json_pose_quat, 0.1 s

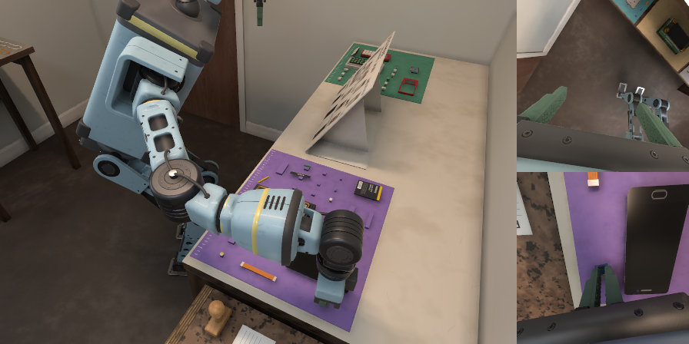R 474 -677 13, 0 0 -100, 29 96 0, 9. L 345 429 209, 0 0 -100, 0 -100 0, 110. Base. Camera 332 -1022 689, 0 74 -68, 100 0 0
{"right": {"position": [0.474, -0.677, 0.013], "rotation": [0.000, 0.148, 0.989, -0.001], "gripper": 0.009}, "left": {"position": [0.345, 0.429, 0.209], "rotation": [0.000, -1.000, 0.000, 0.000], "gripper": 0.110}, "base": [0.000, 0.000, 0.000]}

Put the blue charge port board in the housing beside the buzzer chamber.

{"right": {"position": [0.474, -0.677, 0.016], "gripper": 0.008}}
